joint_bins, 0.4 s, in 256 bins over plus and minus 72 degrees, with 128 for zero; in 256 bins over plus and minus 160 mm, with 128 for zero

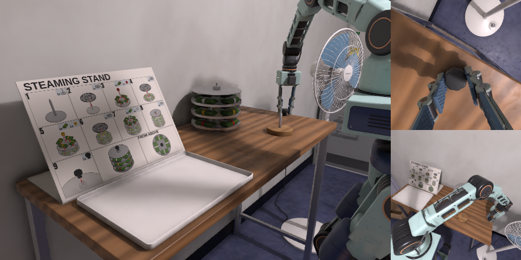R joints 41 63 -15 69 18 50 -9, 429 -474 29, 0 0 -100, -78 -63 0, 34. Torso joints 403. Base. Camera 11 917 379, 53 -79 -31, -83 -56 1

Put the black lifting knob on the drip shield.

128 125 128 129 127 129 127 52 128 128 128 128
